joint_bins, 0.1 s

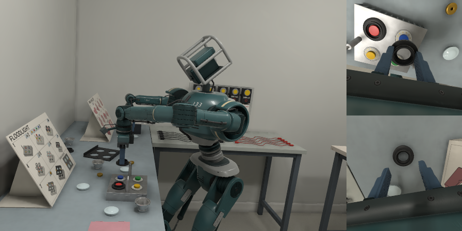R joints 102 127 -101 111 -97 91 -88, 169 -586 88, 1 1 -100, 95 -31 1, 55. L joints 100 13 -102 88 -79 80 51, 456 1 127, 0 -1 -100, -38 -92 1, 40. Torso joints 355. Base. Camera 919 1067 574, -54 -82 -20, -84 54 9

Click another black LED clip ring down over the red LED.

128 128 128 128 128 128 128 127 128 128 128 128 128 128 128 71 128 128 128 128
